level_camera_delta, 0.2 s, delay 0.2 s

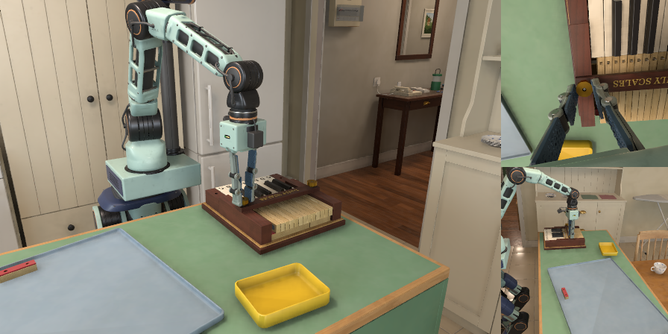R -19 365 859, -1 100 0, 73 1 68, 27. Base. Camera 472, 0 32 95, 100 0 0

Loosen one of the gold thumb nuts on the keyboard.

R499500501501479500491 B500500500
